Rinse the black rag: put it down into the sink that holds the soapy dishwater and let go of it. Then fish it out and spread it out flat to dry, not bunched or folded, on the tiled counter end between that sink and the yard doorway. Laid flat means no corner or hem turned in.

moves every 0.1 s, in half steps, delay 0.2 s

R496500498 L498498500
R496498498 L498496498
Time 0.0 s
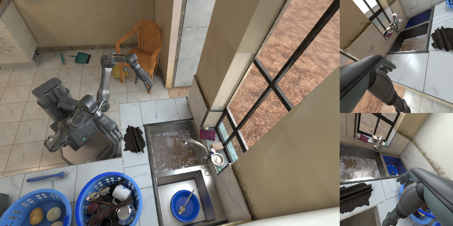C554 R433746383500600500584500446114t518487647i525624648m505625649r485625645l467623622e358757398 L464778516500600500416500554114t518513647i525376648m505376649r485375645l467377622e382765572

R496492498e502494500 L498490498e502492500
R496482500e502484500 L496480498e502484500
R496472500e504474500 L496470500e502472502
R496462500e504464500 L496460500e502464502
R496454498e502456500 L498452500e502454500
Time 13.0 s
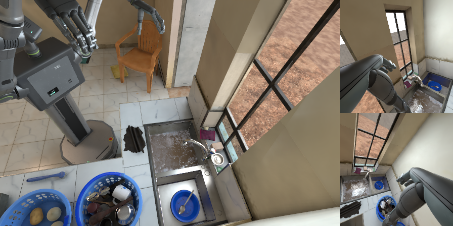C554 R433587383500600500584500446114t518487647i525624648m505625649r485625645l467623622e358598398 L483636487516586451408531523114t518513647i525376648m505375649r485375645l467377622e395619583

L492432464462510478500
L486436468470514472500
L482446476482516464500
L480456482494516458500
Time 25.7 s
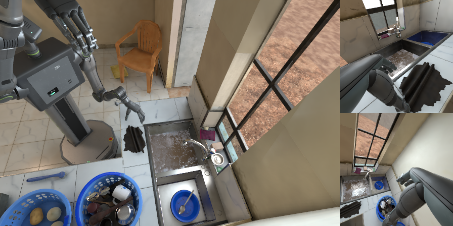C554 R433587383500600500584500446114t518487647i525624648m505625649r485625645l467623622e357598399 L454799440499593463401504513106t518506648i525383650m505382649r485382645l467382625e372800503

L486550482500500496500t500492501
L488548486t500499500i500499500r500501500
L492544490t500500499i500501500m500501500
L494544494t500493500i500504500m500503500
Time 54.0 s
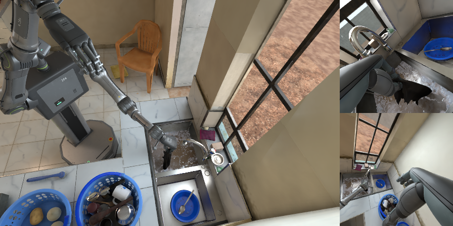C554 R433611383500600500584500446114t518487647i525624648m505625649r485625645l467623622e357622399 L526807383500600500401500512000t521452648i528437650m505445648r485443645l467440630e441762449

L504586546500500498500t500477491i496519493m501505498
L506580556t499484494i497516494m500503499
L506578560t499485494
L506576562i496516494
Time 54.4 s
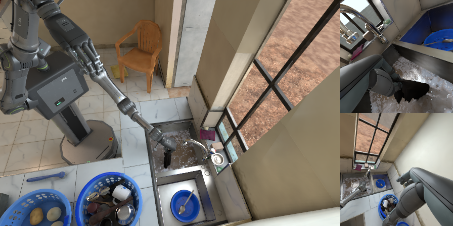C554 R433611383500600500584500446114t518487647i525624648m505625649r485625645l467623622e357622399 L527823388501600500401501513000t521452648i527437651m505445648r485443645l467440630e439769453

L506576564
L508574564
L508574562
L508574562
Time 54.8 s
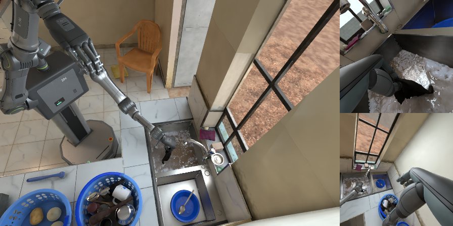C554 R433611383500600500584500446114t518487647i525624648m505625649r485625645l467623622e357622399 L528836398501600500401501513000t520452647i525436651m504445648r485443645l467440630e438777460

L506576564
L506574562
L504570556
L504560550
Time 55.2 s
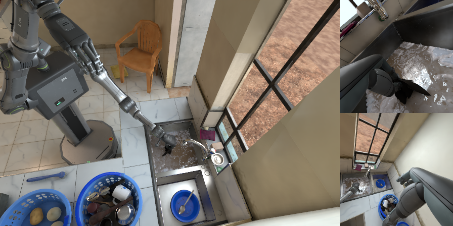C554 R433611383500600500584500446114t518487647i525624648m505625649r485625645l467623622e357622399 L530849408501600500401501513000t520452647i525436651m504445648r485443645l467440630e437782467

L504552542
L502546534
L500540526
L500532522
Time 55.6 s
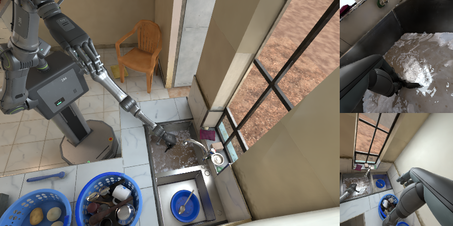C554 R433611383500600500584500446114t518487647i525624648m505625649r485625645l467623622e357622399 L531860417501600500401501513000t520452647i525436651m504445648r485443645l467440630e438785471

L498520516
hold
L496500504
hold
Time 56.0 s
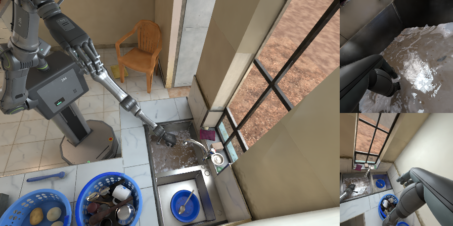C554 R433611383500600500584500446114t518487647i525624648m505625649r485625645l467623622e357622399 L532866420501600500401501513000t520452647i525436651m504445648r485443645l467440630e439784472

hold
hold
hold
hold
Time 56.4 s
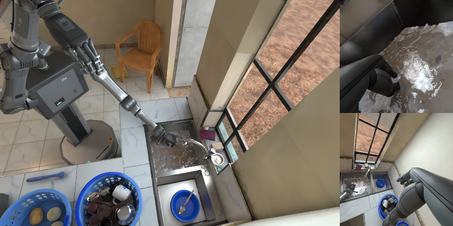C554 R433611383500600500584500446114t518487647i525624648m505625649r485625645l467623622e357622399 L532866420502600500401502513000t520452647i525436651m504445648r485443645l467440630e439784472

L494494502
hold
hold
hold
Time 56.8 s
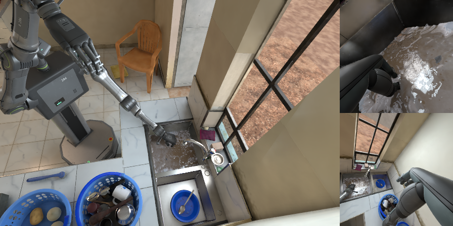C554 R433611383500600500584500446114t518487647i525624648m505625649r485625645l467623622e357622399 L532866420502600500401502513000t520452647i525436651m504445648r485443645l467440630e439784472

hold
hold
hold
hold
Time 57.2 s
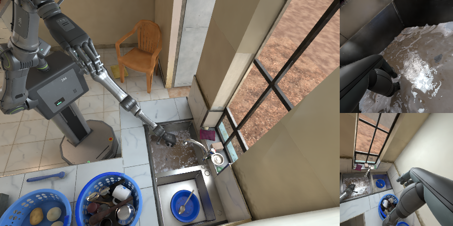C554 R433611383500600500584500446114t518487647i525624648m505625649r485625645l467623622e357622399 L532866420502600500401502513000t520452647i525436651m504445648r485443645l467440630e438784472

hold
hold
Lt499488496i499513495m501500499r500497500l499497500
Lt498503499i500499499m500487501r500491500l498490501
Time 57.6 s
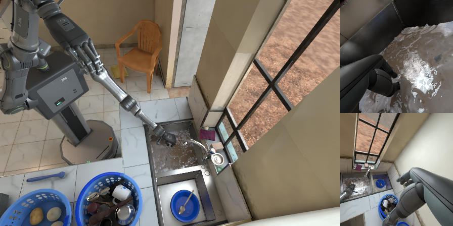C554 R433611383500600500584500446114t518487647i525624648m505625649r485625645l467623622e357622399 L532866420502600500401502513000t520452647i525436651m504445648r485443645l467440630e438784472

Lt497518501i500484500m500477502r500479501l499475501
Lt497525501i499479500m500475501r500477500l500474500
Lt499522501i500482499m500484499r501484500
Lt500510500i500489498m500488499r501490499l501491499
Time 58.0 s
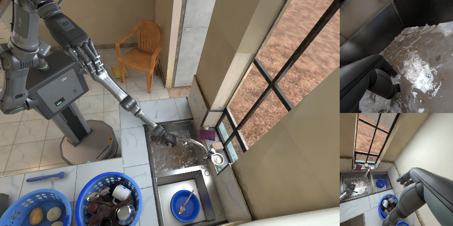C554 R433611383500600500584500446114t518487647i525624648m505625649r485625645l467623622e357622399 L532866420502600500401502513016t518461648i525428650m505428650r485428646l466423631e438784472

Li500496499m500494500r500493500
hold
hold
hold
